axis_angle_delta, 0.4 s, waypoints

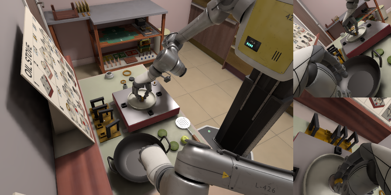R 533 -231 86, 0 0 -100, 94 -35 0, 7, tips 16 38 134, 26 61 135, 7 60 135, -11 47 60. L 666 141 158, 0 -20 -98, 1 98 -20, 26, tips 15 -30 134, 25 -71 135, 7 -72 135, -11 -43 71. Base. Camera 799 351 699, -32 -64 -69, -90 44 1

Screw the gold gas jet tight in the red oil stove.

right position: 0.0 0.1 0.0; rotation: -0.91 -0.36 0.23 0.2; gripper: 0.9; thumb: 0.0 -0.1 0.0; index: 0.0 0.1 0.0; middle: 0.0 0.1 0.0; ring: 0.0 0.0 0.0
left position: 0.0 0.0 0.0; rotation: 0.16 -0.28 0.95 0.4; gripper: 2.6; thumb: 0.0 0.0 0.0; index: 0.0 0.0 0.0; middle: 0.0 0.0 0.0; ring: 0.0 0.0 0.0
base: 0.0 0.0 0.0
